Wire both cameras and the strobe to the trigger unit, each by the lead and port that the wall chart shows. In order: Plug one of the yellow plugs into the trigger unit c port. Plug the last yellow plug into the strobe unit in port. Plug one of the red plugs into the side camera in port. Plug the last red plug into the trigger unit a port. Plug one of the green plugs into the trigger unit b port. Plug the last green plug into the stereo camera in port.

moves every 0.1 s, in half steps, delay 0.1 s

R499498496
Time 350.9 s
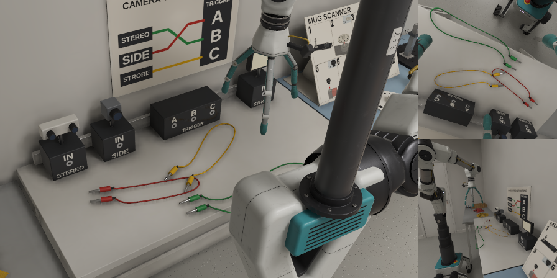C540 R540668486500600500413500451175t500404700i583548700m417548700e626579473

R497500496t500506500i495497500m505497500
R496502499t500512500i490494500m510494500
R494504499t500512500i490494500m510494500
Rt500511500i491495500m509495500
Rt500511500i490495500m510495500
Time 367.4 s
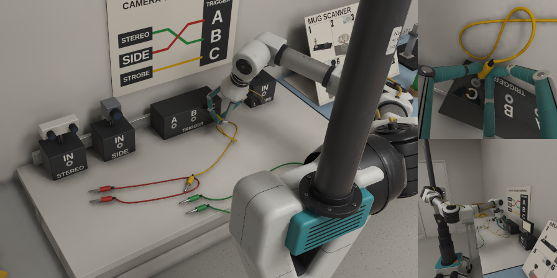C540 R521735556478593531418500443006t500487698i503507696m496506696e616669493

R490498512
R488498512504500501500
R490498512513500508500
R490500512525500517500
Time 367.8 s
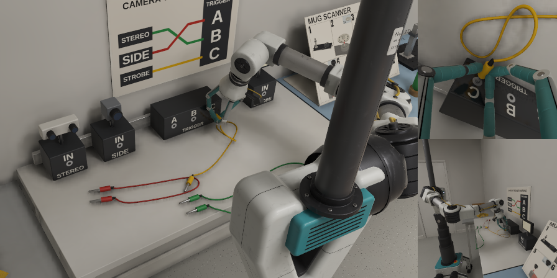C540 R520735558478592532418500443006t500487698i503507696m497506696e614669493

R493502507532500522500
R491504509536500525500
R488504514532500524500
R484502517527498518500t500534485i466476479
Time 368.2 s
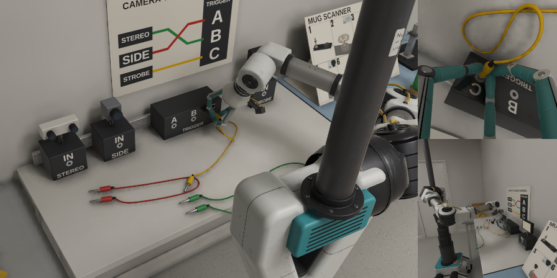C540 R519735559469583546417500444006t500487698i505507696m498507696e621671490

R481500521518498513500
R479500523
hold
hold
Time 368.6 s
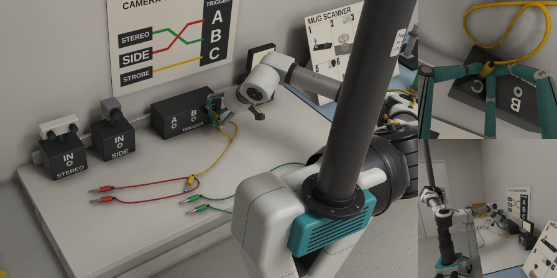C540 R517735561464577553418500443007t500487698i506507696m500507695e625673488

hold
R492498503
R496498499
R499498494
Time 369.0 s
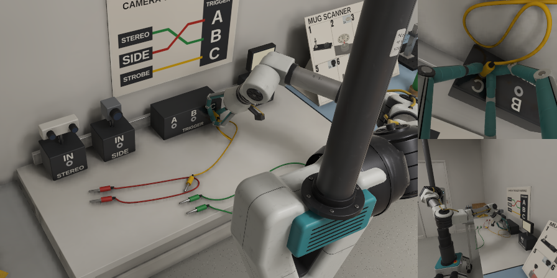C540 R517735561463576553418500443007t500487698i506507696m500507695e625673488

R501498492
R501498492
hold
hold
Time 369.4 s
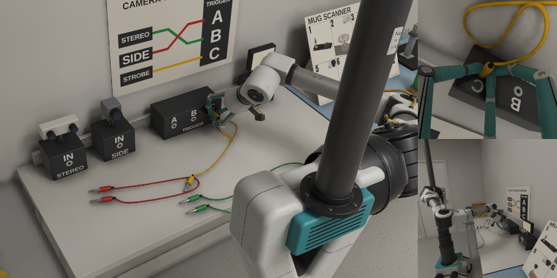C540 R517735561463576553418500443006t500487698i505507696m499507696e626673487

hold
hold
hold
hold
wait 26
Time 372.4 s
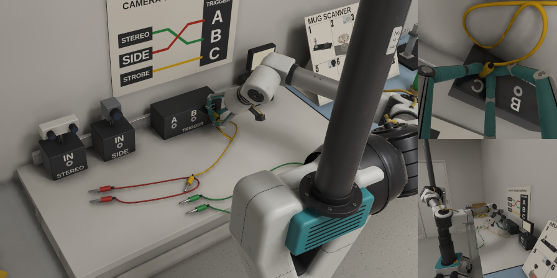C540 R517735561463576553418500443006t500487698i505507696m498507696e626673487

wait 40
R499498496
R498498498t500533485i466476479
Rt500525490i476482486m521482487
Rt500508498i495493498m502493498
Rt500496501i509501502m488501503
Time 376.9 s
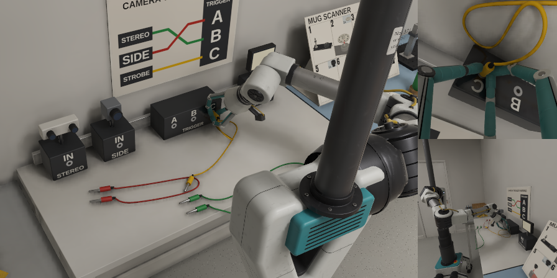C540 R517735561463576553418499443007t500487698i505507697m498507696e626673487

Rt500495502i510502503m486502504
Rt500496501i511502503m487502503
Rt500496501i508502502m485503503
R499494496t500496500i509503501m481505503
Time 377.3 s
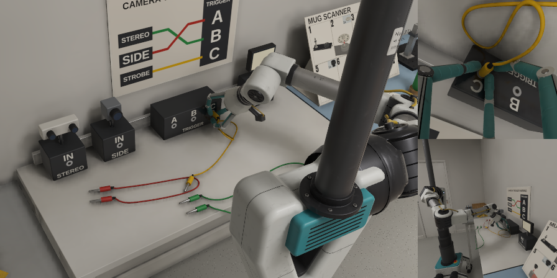C540 R517735561463576553418499443017t500482700i514509699m494507697e626673487

R504490489i508503500m479506503
R513484478502500498500i503502500m478506504
R521474466501498496500i498500500m479506504
R531456451498488484500i497499499m483505503
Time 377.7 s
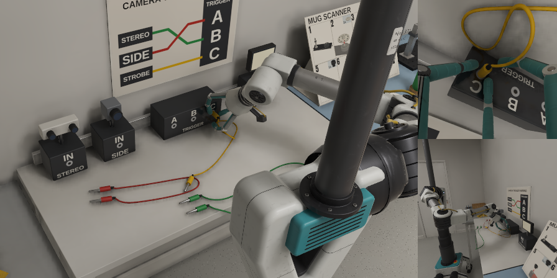C540 R518734559463576553418500443032t500478700i523512700m484510698e628673486

R537438440494474473500
R529434427493454456500i498499499m506498499
R514440419494436446500m512497499
R491460414497424442500m511497499e470462529
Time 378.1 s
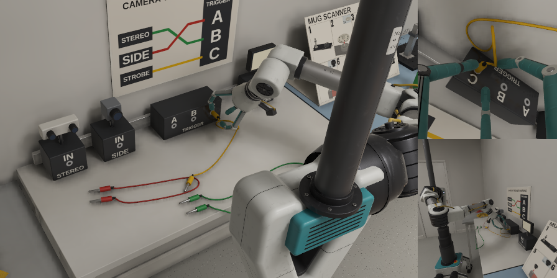C540 R524727550466581548426509434040t500478700i520512699m469515701e632667486

R473476413497416442500m506498499e452470533
R463492413500412445500
R457500413499408450500
R453504416497406454500
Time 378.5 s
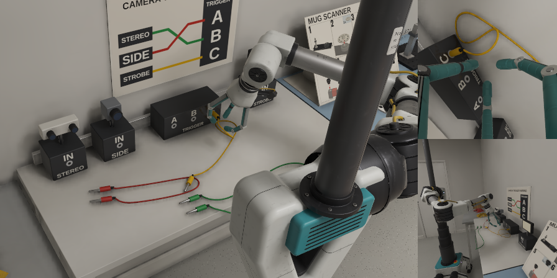C540 R522723536476591534467526409032t500478700i519511699m480511699e626662491

R451506416496406458500
R451508416494404460500
R451508416493404465500
R451510416491402467500
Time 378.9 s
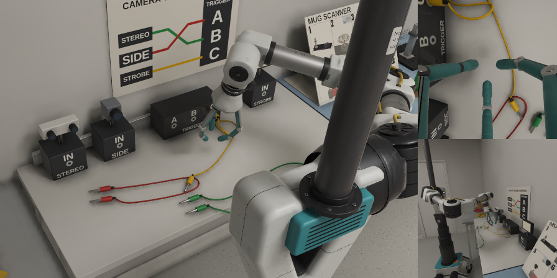C540 R515724522484596522524525406032t500478700i519511699m480511699e614661496

R451510418490404471500
R454510424488408475500
R457508432487416480500
R464508439487426484500
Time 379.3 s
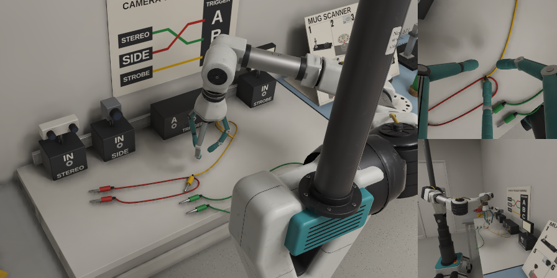C540 R508727508493599510573512432032t500478700i519511699m480511699e601661499

R468506450488440488500
R476504461491454491500
R484502472493468495500
R489500483495480497500
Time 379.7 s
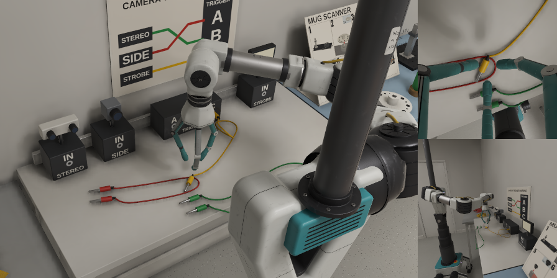C540 R503728499499600502593502463032t500478700i519511699m480511699e592661500

hold
hold
R499498496
hold
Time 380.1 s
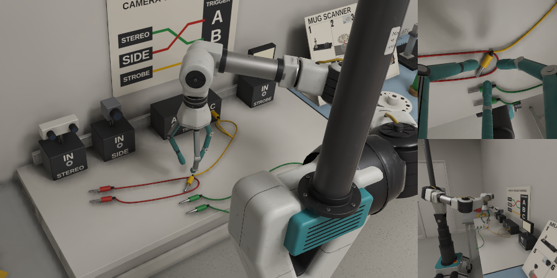C540 R502729497500600500596500471032t500478700i519511699m480511699e590661500

hold
R503512493
R505528491500502500500
R509548491
R507560491
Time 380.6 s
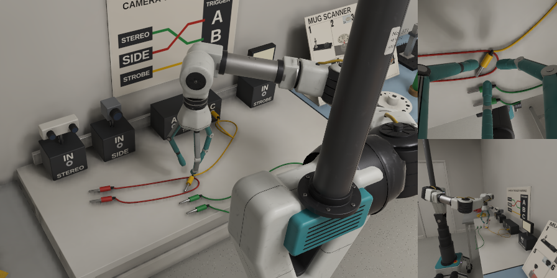C540 R502730496500600500596500471032t500478700i519511699m480511699e591662499

R505558493502502500500
R503548495
R500532498
R499522496
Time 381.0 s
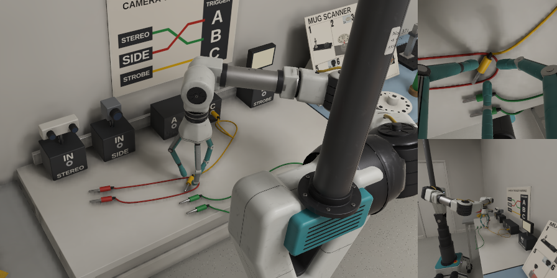C540 R503740496500600500595500470032t500478700i519511699m480511699e592666498

hold
hold
hold
R500498498
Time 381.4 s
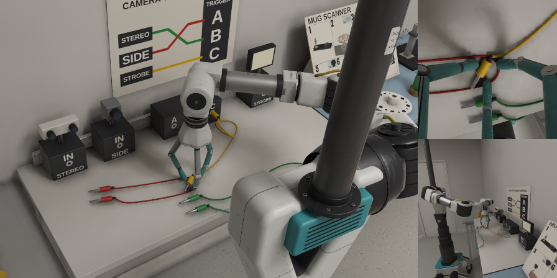C540 R503743496500600500595500470032t500478700i519511699m480511699e592667498

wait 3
R500498500t500503500i498499500m502499500
Rt500504500i496498500m504498500
Rt500504499i496498499m504498499
Rt500514495i484491494m517491494
Rt500503499i498499499m503498499
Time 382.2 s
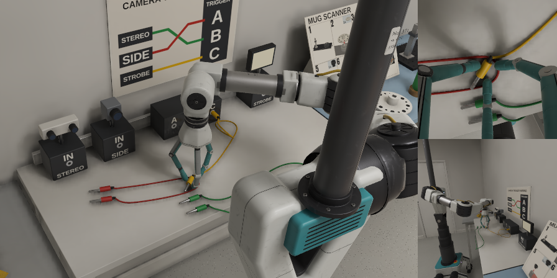C540 R503743496500600500595500470024t500482699i516509699m484509699e592667498

R498502498t500504499i496497499m504497499
R498506498i500498500
Rt500505500i497497500m502497500
hold
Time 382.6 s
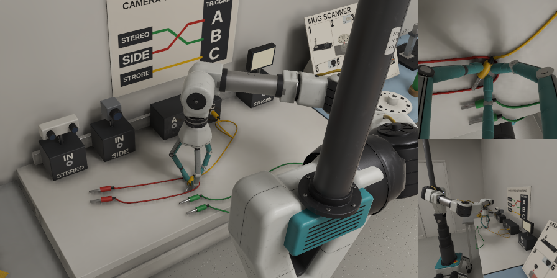C540 R503743496500600500595500470012t500486698i509507697m491507697e592667498

Rt500504499
Rt500505498i497496499m503496499
Rt500506498i496495498m504495498
hold
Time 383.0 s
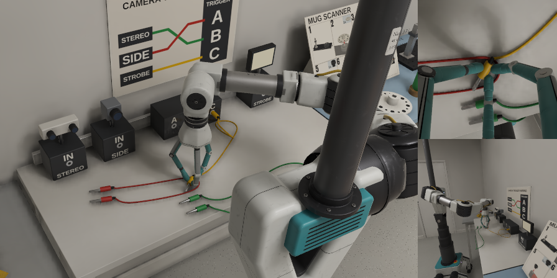C540 R503743496500600500595500470011t500487698i509507697m492507697e592667498

Rt500504499i499497499m501497499
hold
R500498498
hold
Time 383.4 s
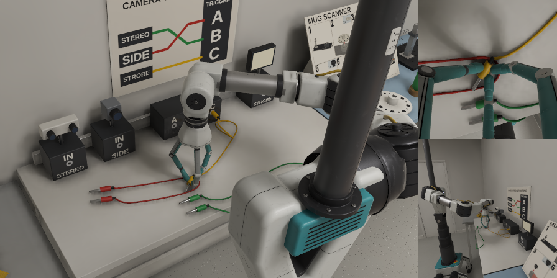C540 R503743496500600500595500470011t500487698i508507697m492507697e592667498

hold
hold
R500498498
hold
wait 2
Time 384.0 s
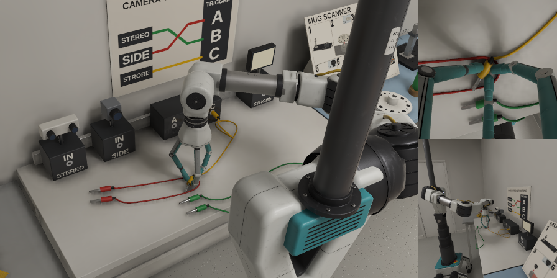C540 R503743496500600500595500470011t500486698i508507697m492507697e592667498

hold
Rt500503499i500498500m500497500
Rt500498500i504500501m495500501
Rt500493501i509503502m491503502
Rt500492501i511504502m490504502
Rt500494501m492504502
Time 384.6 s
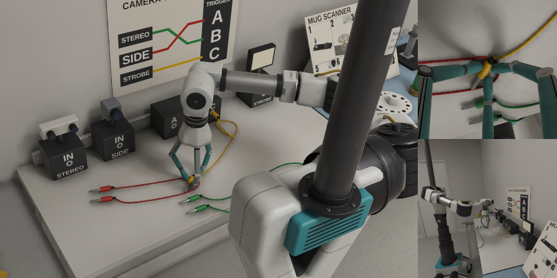C540 R503743496500600500595500470018t500483699i512508698m488508698e592667498

Rm497502501
hold
R499496496
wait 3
R501498496
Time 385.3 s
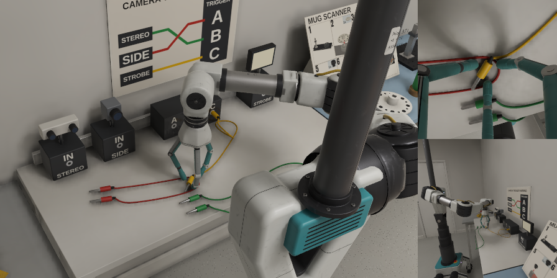C540 R503743496500600500595500470032t500477700i519511699m481512700e592667498

Rt500503500i498499501m503498500
Rt500505500i497498501m504497500
Rt500501500i499500500m501499500
Rt500508498i490494497m510494497
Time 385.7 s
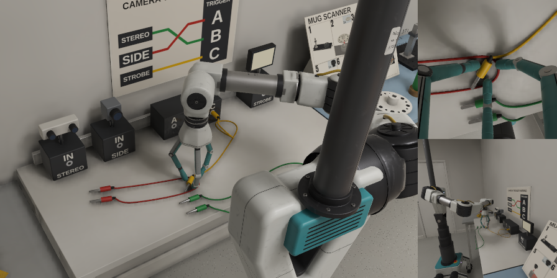C540 R503743496500600500595500470026t500481700i517510700m484510700e592667498

Rt500501500i498499500m501499500
R500502498
R500506498i500500501m500500501
R500508498i496497500m504498500
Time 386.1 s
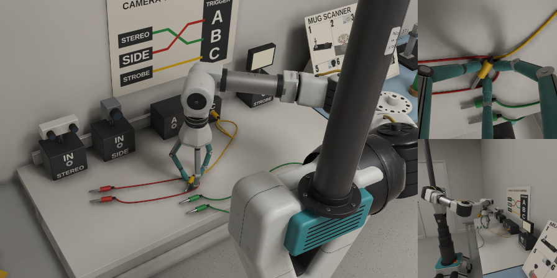C540 R503743496500600500595500470021t500483699i514508700m486508699e592667498

hold
Rm504497500
Ri501500500m504497500
Rt500501500i499499500m501499500
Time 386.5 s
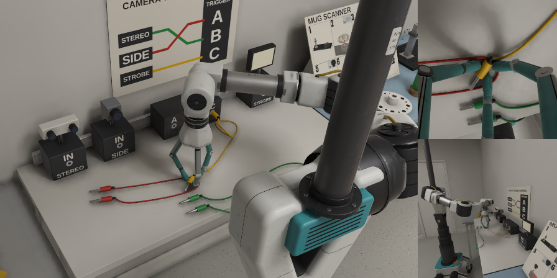C540 R504743496500600501595500470017t500482700i513508699m490506700e592667498

Rt500514495i483490493m516491492
Rt500527489i467481484m531482482
Rt500535484i460476476m539475475
Ri465477478m535476477
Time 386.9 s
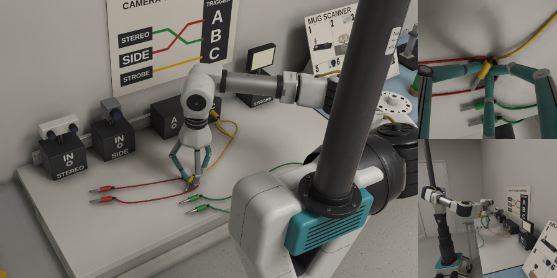C540 R503744496500600500595500470006t500485698i505506696m497506697e592668498

hold
hold
hold
R502500500484500504500t500527489i472481484m528480483
R503502504469500511500t500523492i477484488m523482487
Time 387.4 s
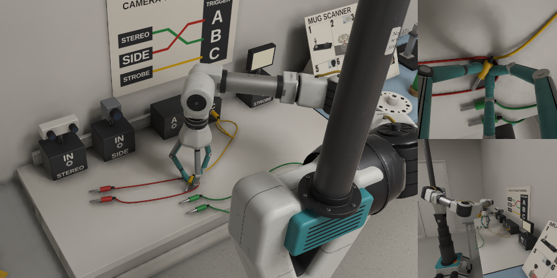C540 R503744496500600499595500470006t500486698i505506696m498506697e592668498

R505502509458500514500t500519493i480486490m520484489
R506504511452500515500t500518494i483487492m517486491
R504506512452500515500t500516495i485489493m516487492
R504508512452500515500t500515496i486489494m514488493
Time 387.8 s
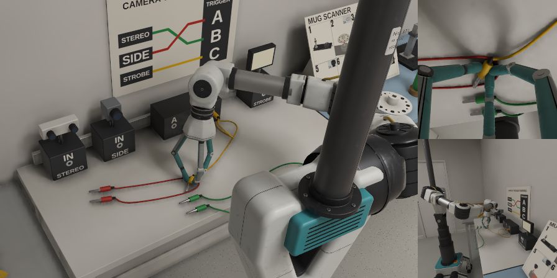C540 R503744496493597478595500470007t500485698i505506697m497506697e596670496

R504510512452500515500i488490494m513488493
R503512510452500515500t500514496i489490495
R503514510452500515500m513489494
R503516508454500515500t500514496
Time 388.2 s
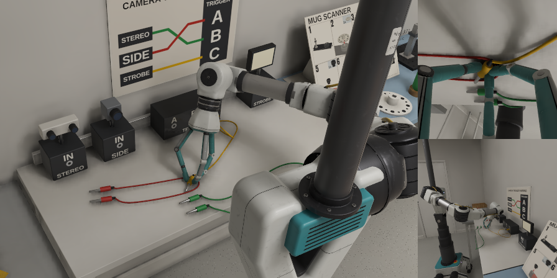C540 R504744496485587452596500470007t500484698i504506696m496505697e596675495

R501514504467502511500t500514496i490491496m512490494
R500510500481502507500
R499502496
R499492494498500500500
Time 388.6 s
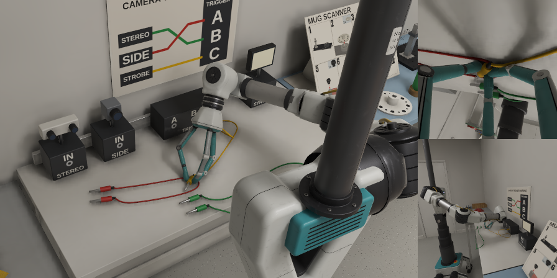C540 R504744497480576438595500470007t500484699i502506696m495505698e592679493

R499474494
R499458494
R500460498
hold
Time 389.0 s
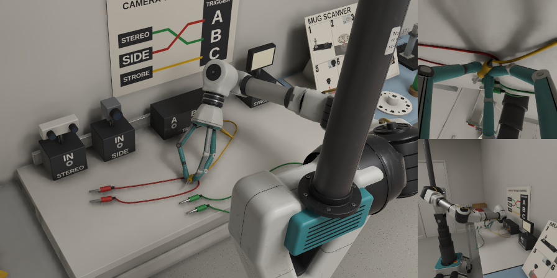C540 R504740497480576438595500470007t500484699i504506697m495505698e593678493

hold
hold
R499496496
hold
R505494503501506496500t500516494i488489494m515488492
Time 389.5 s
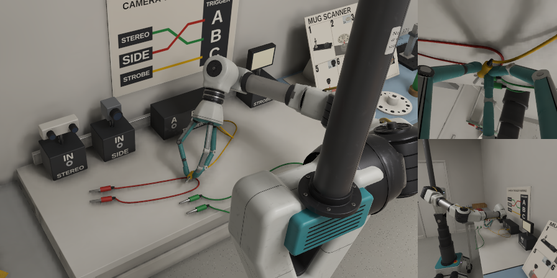C540 R504738497480576438595500470007t500484699i504506697m495505698e593677494

R517490518504514489500m516488492
R534482537509528480500i487489494
R551476557512542472500t500516495
R568470575515556465500
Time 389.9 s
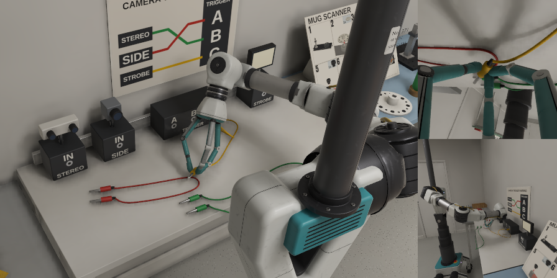C540 R507737501480579442592495461007t500485698i504506697m496505698e596676494

R578464591518568461500
R588462602520578461500
R593462605521584463500
R597466609521588466500
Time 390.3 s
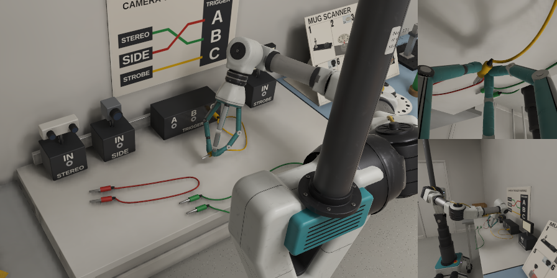C540 R519732517478588458568483429007t500485699i504506697m496505698e607668496

R601470610522590470500
R605478610521592477500
R609486609522592483500
R613494608521590489500
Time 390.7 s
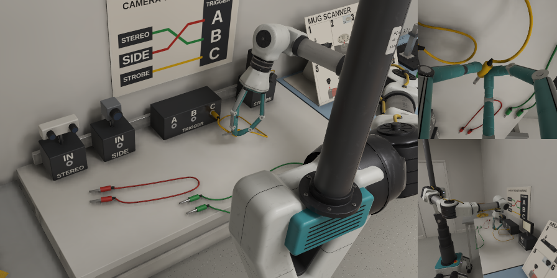C540 R536729537477595480521485403007t500485699i504506697m496505698e620661494

R615500608519588493500
R617508608520586497500
R617514608519588503500
R607516603519586507500
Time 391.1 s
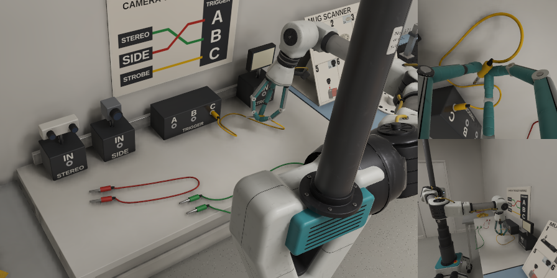C540 R557730559477597505466497406007t500485699i504506697m496505698e634657489

R587516596518582511500
R557514582518572513500
R524512565516562514500
R501508546512548512500
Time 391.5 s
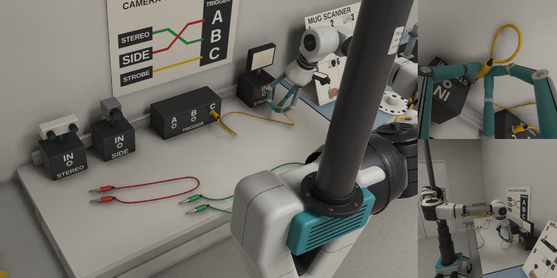C540 R568733575476594524430501429007t500485699i504506697m496505698e639657486

R488504530509536509500
R487502518507524507500
hold
hold
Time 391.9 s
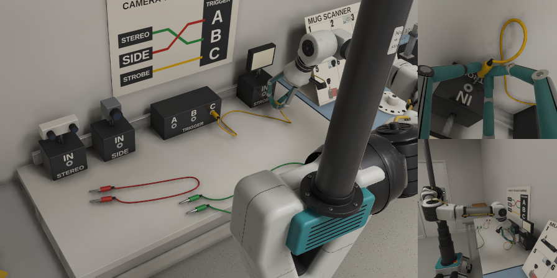C540 R567734580477592532419500441007t500485699i504506697m496505698e638658486

hold
hold
R494498503
R491498509500502500500
R488498514
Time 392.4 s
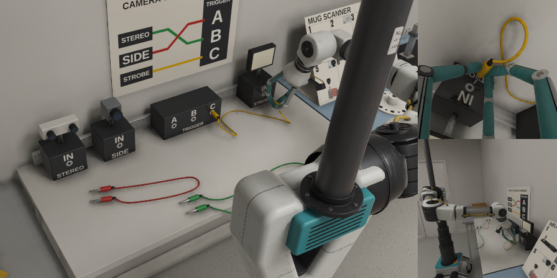C540 R567734581477592532419500442007t500485699i504506697m496505698e638658486

R488498514
R488498514
R490496514
R488496512
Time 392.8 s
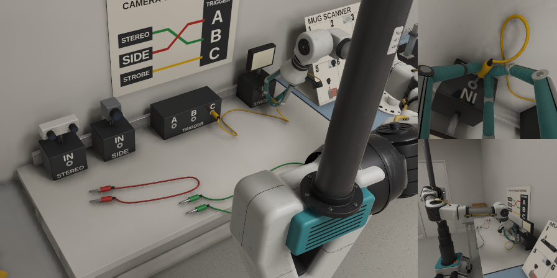C540 R565734584477592532418500443007t500485699i504506697m496505698e635659488

R490496512
hold
R496496503
hold
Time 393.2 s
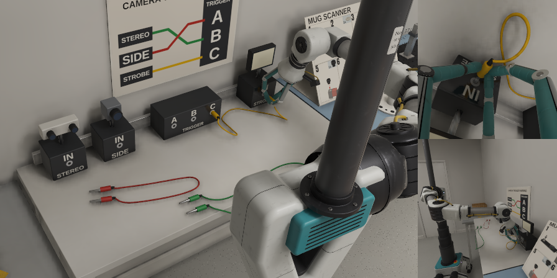C540 R564734586477592532418500443007t500485699i504506697m496505698e632659489

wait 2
R496498501
R493498505
R489496510
R489496510
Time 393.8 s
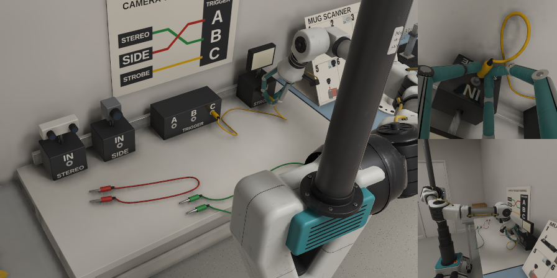C540 R563734586477592532418500443007t500485699i504506697m496505698e631659489

R489496510
hold
hold
hold
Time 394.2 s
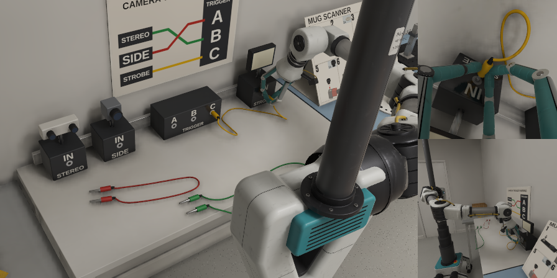C540 R563734587477592532418500443007t500485699i505506697m497505698e629660490

hold
hold
R496500499505500503500t500513496i490491495m511490494
R498504498509500507500t500511497i493493497m508492496
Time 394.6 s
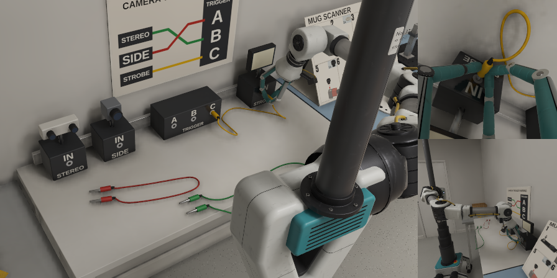C540 R562734588477592533418500443007t500484699i505506697m497505698e629660490

R499506496516500512500t500509498i494494498m506493497
R499506496520500515500t500508498i496495498m505494497
R501508494525500517500t500508498i497495499m504494498
R499508494525500518500t500507498i497496499m503495498
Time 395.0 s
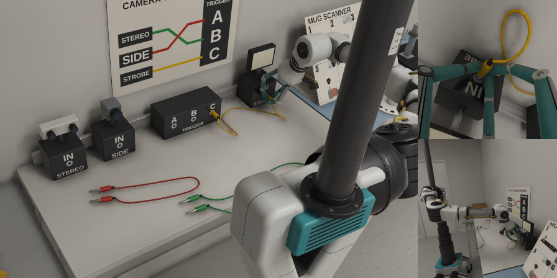C540 R562735588471586542418500443008t500484699i506506698m497506698e636661486

R499506494525498517500i498496499
R499504496523498517500m502495499
hold
R498500498509500507500t500506499
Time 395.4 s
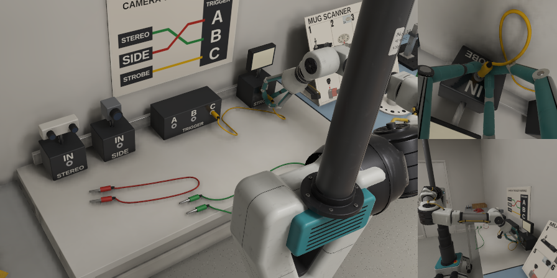C540 R562735588464578551418500443008t500484699i506506698m496506698e642662482

hold
hold
hold
Rt500510497i493494497m506493497
Rt500520492i481487490m519486490
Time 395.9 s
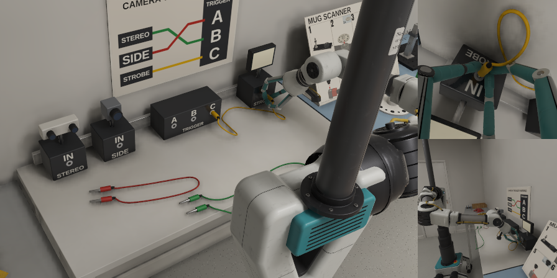C540 R562735588463576553418500443008t500484699i507506698m497506698e643662481

R494498503t500532486i467479480m532478480
R489496510t500535484i463477477m536475476
R486496514
R481496519
